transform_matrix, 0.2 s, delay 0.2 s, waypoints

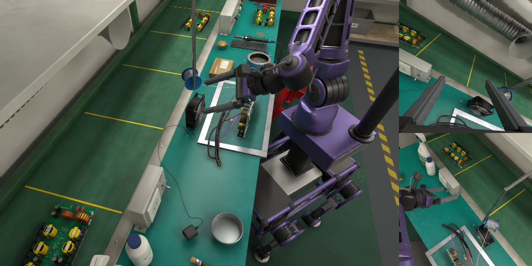R 442 -92 354, 57 -63 -53, -50 -77 39, 80. Camera 749 384 840, -33 -57 -75, -87 50 1
matrix: 0.658 -0.498 0.565 0.442 -0.045 -0.775 -0.631 -0.092 0.752 0.389 -0.532 0.354; gripper: 0.080

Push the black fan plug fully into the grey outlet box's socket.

matrix: 0.652 -0.499 0.570 0.448 -0.044 -0.776 -0.629 -0.087 0.757 0.385 -0.528 0.348; gripper: 0.077
